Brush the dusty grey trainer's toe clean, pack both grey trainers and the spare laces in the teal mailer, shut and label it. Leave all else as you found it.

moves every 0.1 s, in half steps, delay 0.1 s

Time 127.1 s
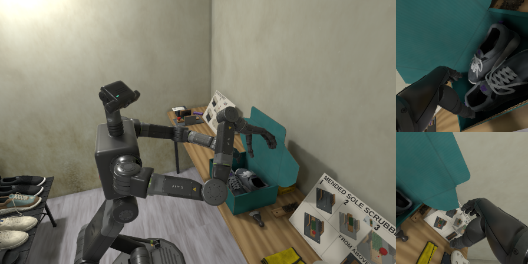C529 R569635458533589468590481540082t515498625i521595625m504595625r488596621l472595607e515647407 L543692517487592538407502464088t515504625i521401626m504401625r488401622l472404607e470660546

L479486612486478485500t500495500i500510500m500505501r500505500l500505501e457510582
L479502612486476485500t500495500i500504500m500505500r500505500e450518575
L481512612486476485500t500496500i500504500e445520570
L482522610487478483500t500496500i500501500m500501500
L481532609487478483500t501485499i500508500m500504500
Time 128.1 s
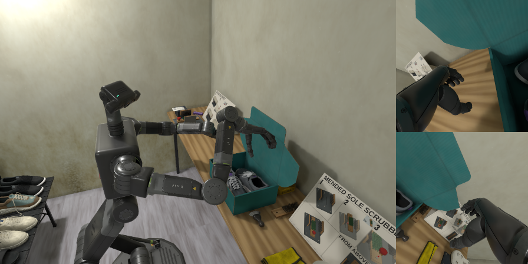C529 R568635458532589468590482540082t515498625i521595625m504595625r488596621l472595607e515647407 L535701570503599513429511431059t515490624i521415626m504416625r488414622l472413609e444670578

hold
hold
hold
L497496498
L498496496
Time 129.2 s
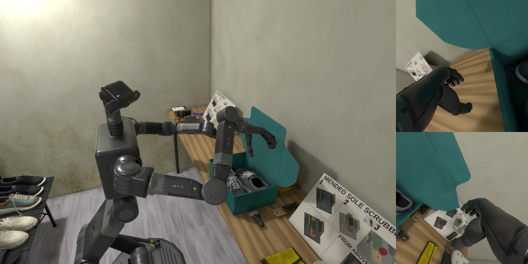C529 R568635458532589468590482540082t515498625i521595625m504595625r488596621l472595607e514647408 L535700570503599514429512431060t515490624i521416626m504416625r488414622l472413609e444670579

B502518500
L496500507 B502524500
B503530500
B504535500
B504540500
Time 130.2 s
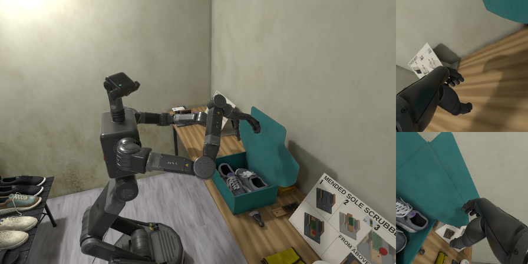C529 R559635496532589468590482540082t515498625i521595625m504595625r488596621l472595607e506647443 L526700608503599514429512431060t515490624i521416626m504416625r488414622l472413609e436670614

B507563500
B507565500
B507567500
B507567500
B507568500
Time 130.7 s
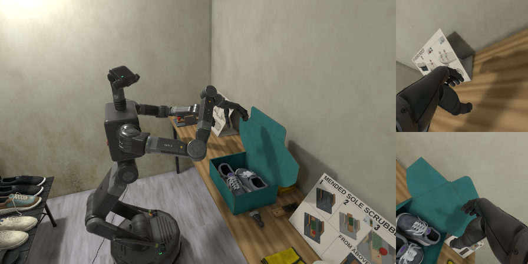C529 R551635531532589468590482540082t515498625i521595625m504595625r488596621l472595607e497647477 L517701643503599514429512431060t515490624i521416626m504416625r488414622l472413609e427670648

B507568500
B507568500
B507567499
B507565499
B506563500
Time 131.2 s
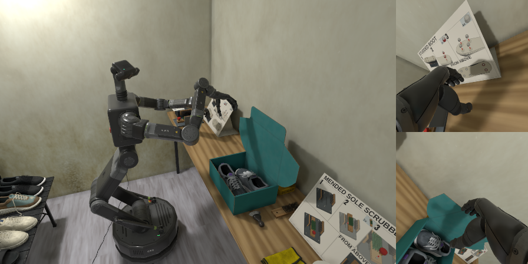C529 R541635568532589468590482540082t515498625i521595625m504595625r488596621l472595607e488647513 L509701680503599513428512431060t515490624i521416626m504416625r488414622l472413609e418670685

B506560500
B506557500
B506553500
B505549500
B504544500
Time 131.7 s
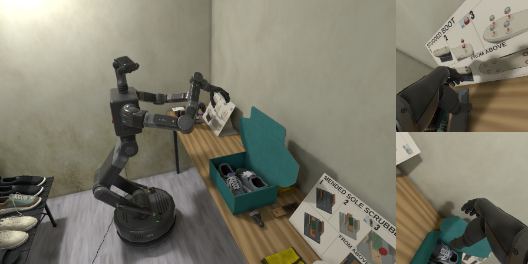C529 R533635602532589467590482540082t515498625i521595625m504595625r488596621l472595607e479647550 L500701714503599513428511431060t515490624i521416626m504416625r488414622l472413609e409670721

B504540500
B504534500
B503529500
B502523500
B502518500
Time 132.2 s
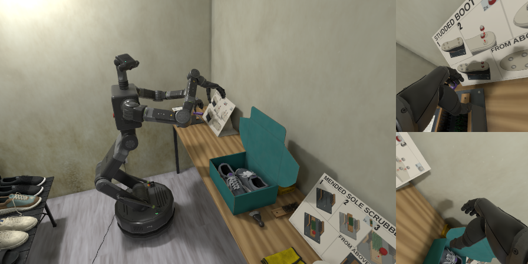C529 R529635618532589467590482540082t515498625i521595625m504595625r488596621l472595607e476647565 L496701730503599513428511431060t515490624i521416626m504416625r488414622l472413609e406670737

B501512500
hold
hold
hold
hold
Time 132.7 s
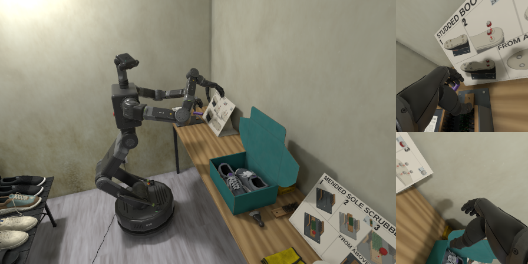C529 R528635621532589468590482540082t515498625i521595625m504595625r488596621l472595607e474647571 L495701734503599513428512431060t515490624i521416626m504416625r488414622l472413609e404670742

hold
hold
hold
hold
hold
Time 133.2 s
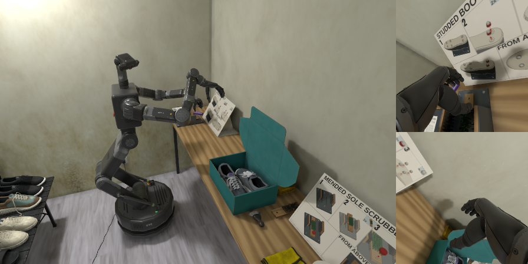C529 R528635621532589468590482540082t515498625i521595625m504595625r488596621l472595607e474647571 L495701734503599513428512431060t515490624i521416626m504416625r488414622l472413609e404670742

L495504541494492494500
L489510582489482487500
L486514603487478483500
L486512603487478483500
L486512600487478486500e465498524
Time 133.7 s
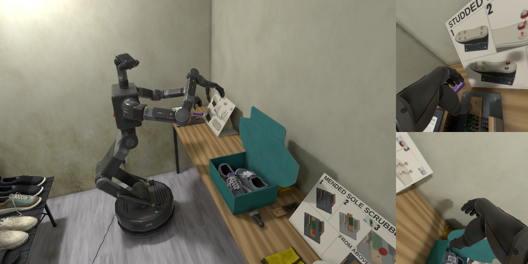C529 R528635621532589468590482540082t515498625i521595625m504595625r488596621l472595607e474647571 L494703750511599507439512422060t515490624i521416626m504416625r488415622l472413609e398671746

L488512597487478486500e470496520
L489510598487478483500e475498515
L488512597487478483500e480500511
L486512600488478484500e485498510
L488512592490480485500
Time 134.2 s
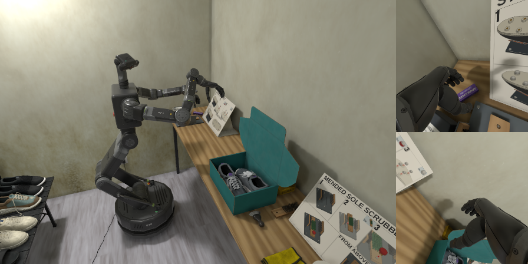C529 R528635622532589468590482540082t515498625i521595625m504595625r488596621l472595607e474647571 L491707779525597497459508409060t515490624i521416626m504416625r488415622l472413609e390671751

L493506556494486490500
L495500516
hold
hold
L499496497500500500500
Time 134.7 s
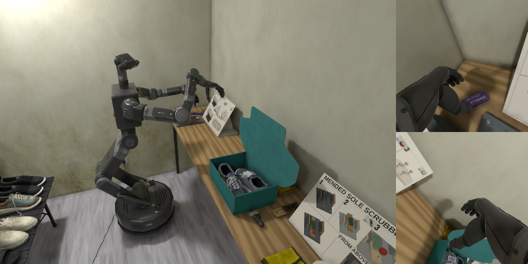C529 R528635622532589468590482540082t515498625i521595625m504595625r488596621l472595607e474647571 L491709787530595496465507407060t515490624i521416626m504416625r488415622l472413609e389671752

hold
L499514497
L497544498500498500500
L495566497
L496572500500496500500
L496566500
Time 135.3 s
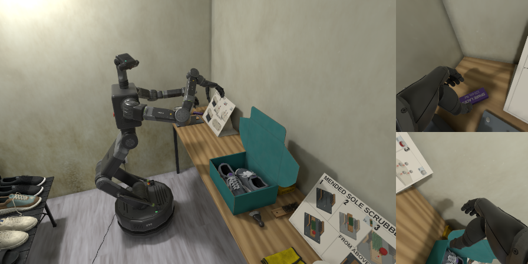C529 R528635622532589468590482540082t515498625i521595625m504595625r488596621l472595607e474647571 L490717787530595496466506406060t515490624i521416626m504416625r488415622l472413609e389674750

L497558498500498500500
L497544498
L497536498
L498524499
hold
